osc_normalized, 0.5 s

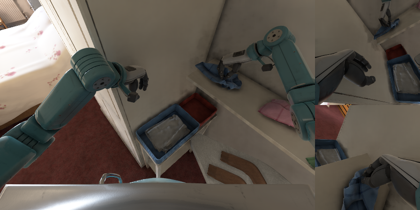R 566 -304 1211, 2 -2 -100, 48 88 -1, 0, tips 15 37 124, 22 50 125, 4 51 125. L 416 62 1277, 7 -7 -100, -90 43 -10, 26, tips 15 -26 124, 21 -67 125, 4 -67 125. Base. Head 0 54. Camera 85 0 1658, 58 0 -81, 0 -100 0

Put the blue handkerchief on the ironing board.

[-0.074, 0.019, 0.194, 0.000, 0.000, 0.000, 1.00, 0.000, 0.000, 0.000, 0.000, 0.000, 0.000, 0.000, 0.000, 0.000, 0.000, 0.000, 0.000, 0.000, 0.000, 0.000, 0.46, 0.000, 0.000, 0.000, 0.000, 0.000, 0.000, 0.000, 0.000, 0.000, 0.000, 0.000, 0.000, 0.000, 0.000]
